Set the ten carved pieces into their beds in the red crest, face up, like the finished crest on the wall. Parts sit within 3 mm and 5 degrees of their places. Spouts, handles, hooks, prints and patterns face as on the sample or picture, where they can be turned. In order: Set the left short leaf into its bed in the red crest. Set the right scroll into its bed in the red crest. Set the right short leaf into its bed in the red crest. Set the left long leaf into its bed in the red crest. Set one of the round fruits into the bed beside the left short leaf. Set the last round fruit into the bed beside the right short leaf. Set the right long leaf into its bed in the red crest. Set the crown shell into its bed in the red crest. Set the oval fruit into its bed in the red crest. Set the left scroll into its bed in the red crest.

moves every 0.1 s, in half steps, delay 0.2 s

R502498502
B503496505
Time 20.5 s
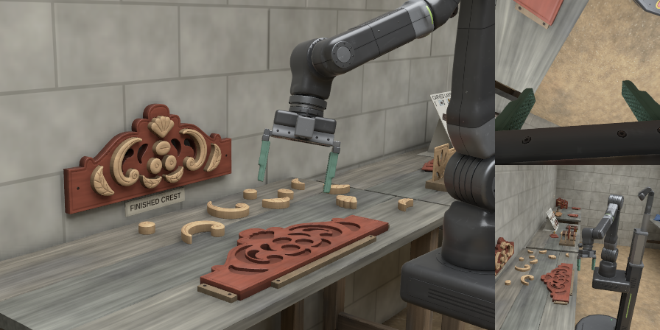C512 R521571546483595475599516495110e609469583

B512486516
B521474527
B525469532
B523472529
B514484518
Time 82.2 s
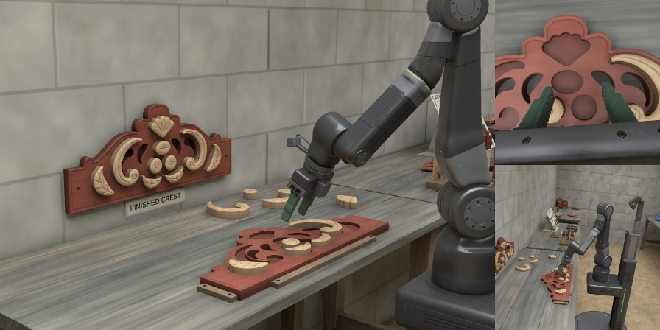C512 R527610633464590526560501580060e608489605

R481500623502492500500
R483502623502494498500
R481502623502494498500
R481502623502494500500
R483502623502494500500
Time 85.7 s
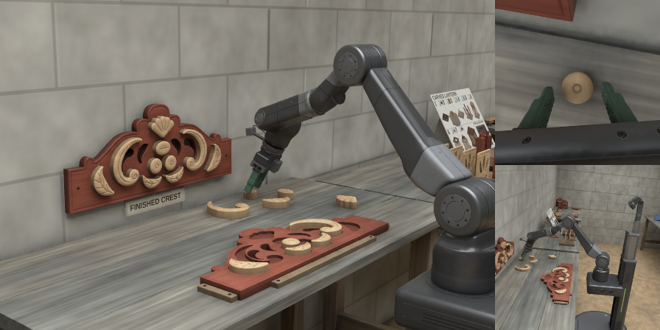C512 R504623745459590518541500591060e570523665

R496506499
R500500498502500500460
R502498498502500500490
R500498498500500500490
R500500498500500500490
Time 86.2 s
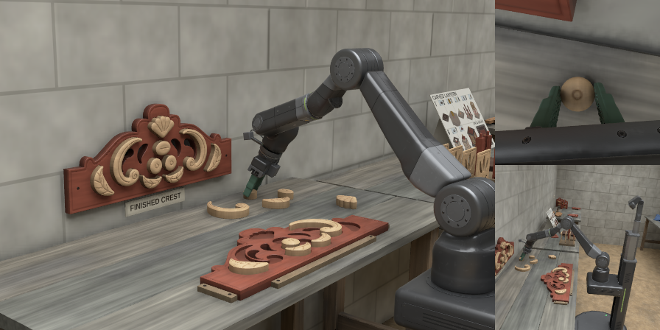C512 R503626746459589518541500591041e568526666

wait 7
R500490500
R500478498
R503462495500502500500
R505450487
R510446463500508500500
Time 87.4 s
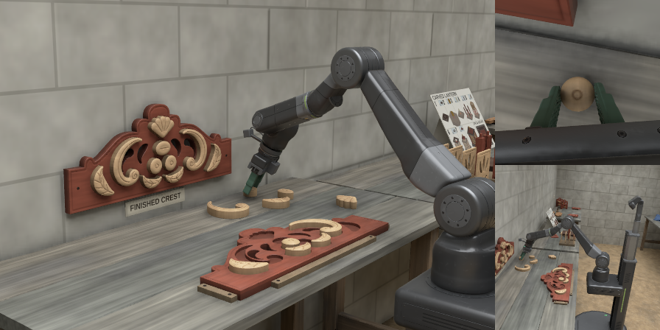C512 R503623745459590518541500591041e569525666

R516448436500514500500
R522458409500520500500
R528472393500524500500
R530486384500526500500
R533496380498526498500
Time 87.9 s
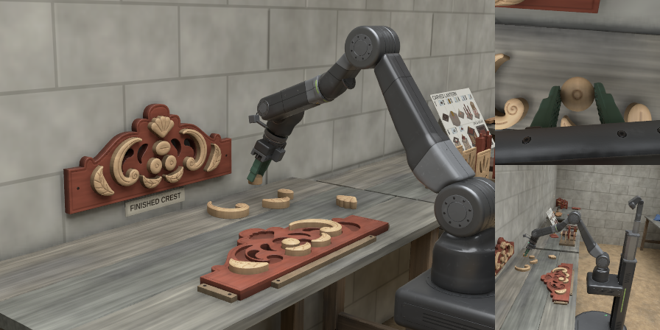C512 R507611729462589523553500585041e575512653

R533500378498526498500
R533500378500528500500
R531498378500528502500
R531498378498528502500
R533500380498528500500
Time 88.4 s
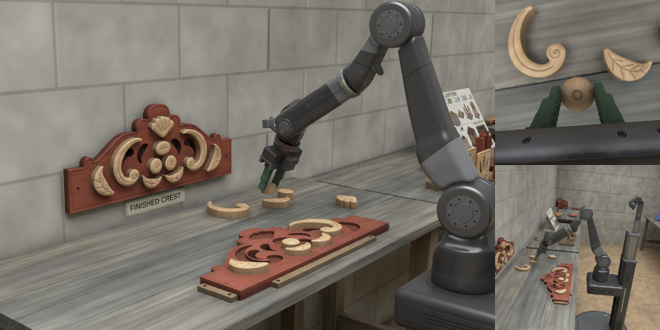C512 R516610696470590533572500569041e584499631

R535500381498528500500
R533500380498528500500
R533500380498528500500
R533504380500528502500
R532508382498528502500
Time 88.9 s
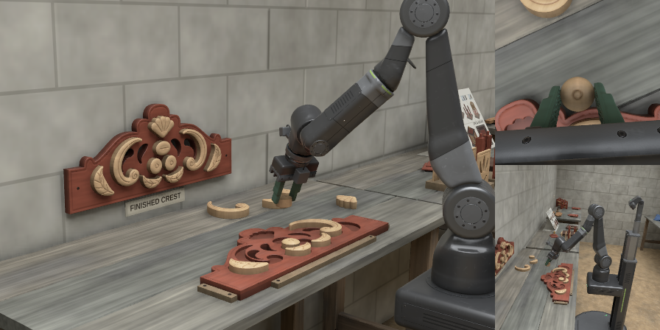C512 R525610663479590539588500548041e594492614

R530512390498526500500
R526514399498522500500
R520514420498518500500
R514514446498514500500
R508512471498508500500
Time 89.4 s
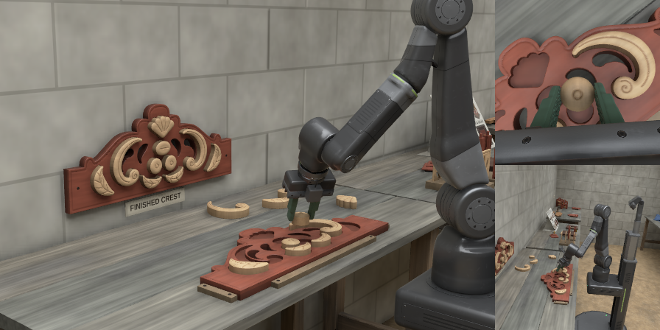C512 R533612633487589543596501527041e600491604

R502506490498504500500
R500502500
hold
R502500500
hold
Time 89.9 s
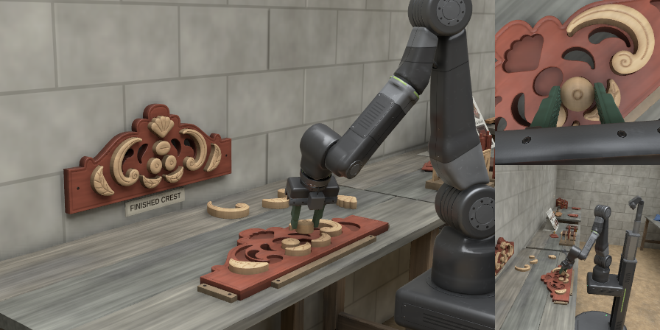C512 R534615627490590543598501522041e598491601

hold
hold
R502500502
R501500504
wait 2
R500500500
hold
R502504500
R502510500
R502518502
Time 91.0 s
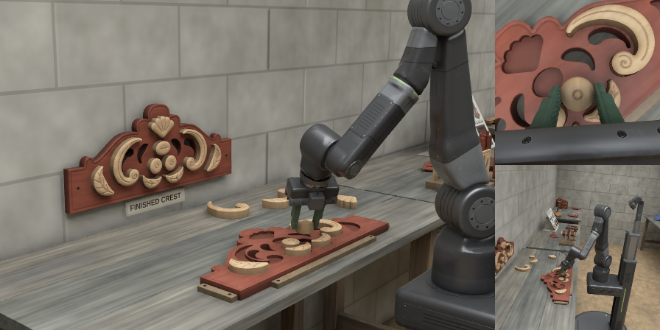C512 R534615627490590543598501522041e598491601

R500522502
R500522500500498500500
R502518500
R502514502
R502512502
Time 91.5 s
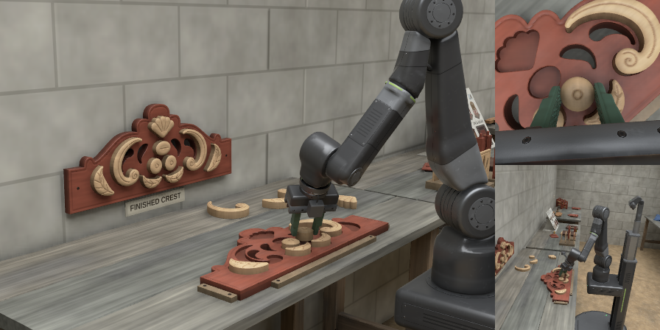C512 R534620628490590543597501522041e593493600

R500508500
R500506500
hold
R502502500
hold
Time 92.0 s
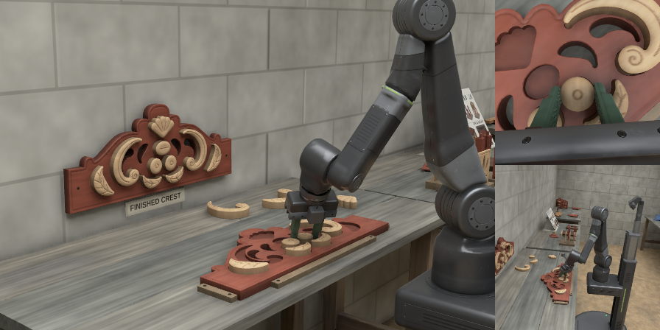C512 R534623628490590543597501523041e590494600

hold
R502502500500500500510
R502502500500500500505
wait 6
R502492498
R504484493
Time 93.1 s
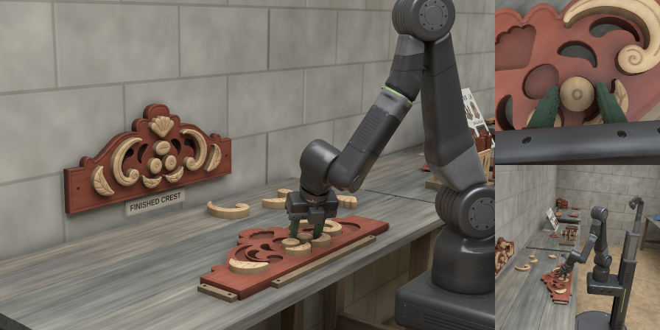C512 R534623628490590543597500523046e590494600

R505472489
R504462491500500500540
R503456507500500500540
R499458531498498500540
R494470562498496500540
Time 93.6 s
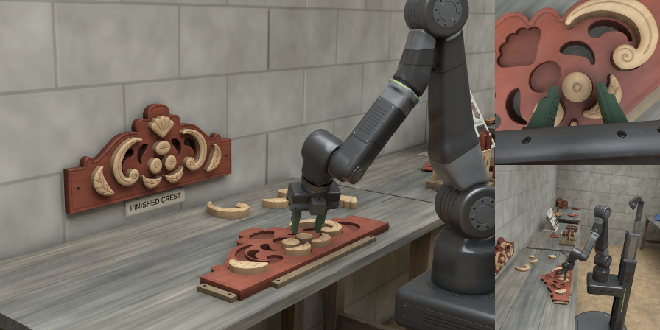C512 R535616626489590543597501523046e596492600

R493482589500494500538
R489492604500492500500
R488498612500492500500
R489502614502494500500
R489502614502494500500
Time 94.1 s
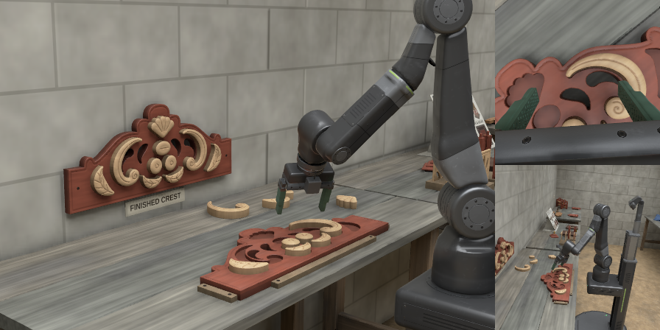C512 R533610647488590541596501528103e601490606

R489502614500492500500
R487502616500492500500
R487502616502494498500
R487504616502494498500
R486510618500492500500
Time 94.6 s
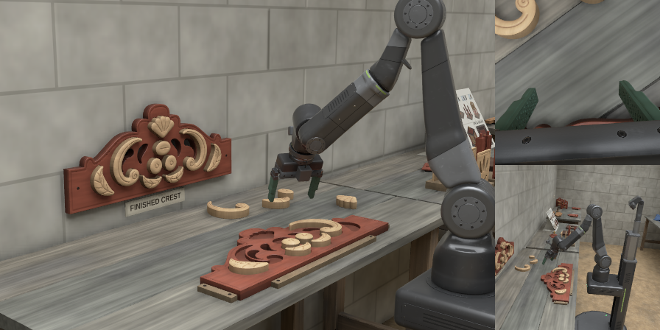C512 R529611679485591539594501534103e593493617

R486516620500492500500
R487522616500494500500
R487524606502494500500
R488524583502496500500
R491520559502496500500
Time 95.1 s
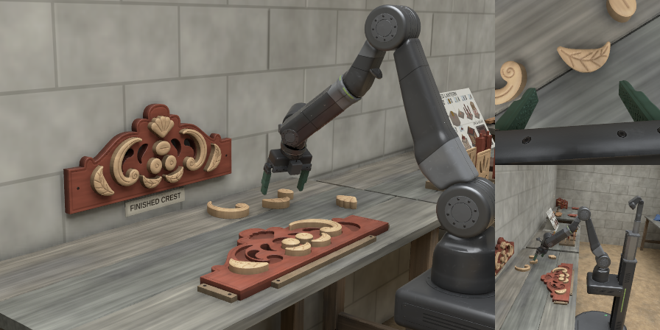C512 R525615711483591538591500540103e582500635

R495514534
R497508514500500500500
R500504502
hold
hold
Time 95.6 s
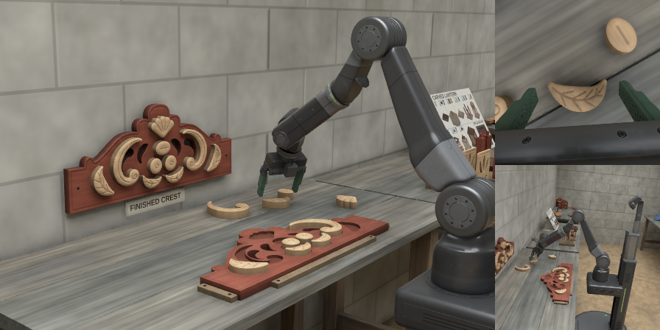C512 R523619722482591538591500542103e577507644

hold
hold
R500498498
R501498496
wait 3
R500506502
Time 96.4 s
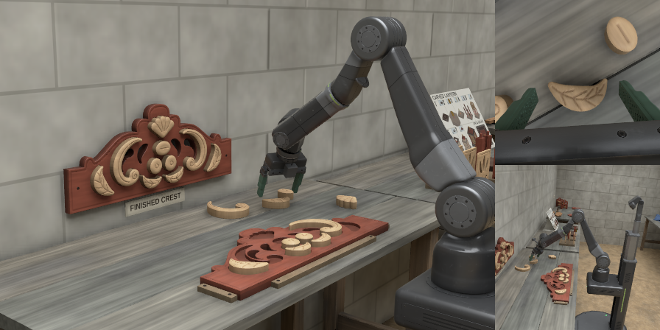C512 R523620722482591538591500542103e576507644

R497514505
R495522511
R495524511500500500460
R498520510500500500460
R499512506502500500460
R500506502502500500460
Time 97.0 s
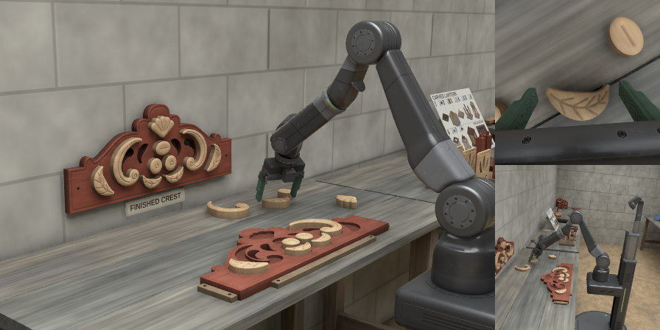C512 R522624724482591538591500542103e574510647

R500504498500500500490
R500504498500500500490
R500504498500500500490
hold
hold
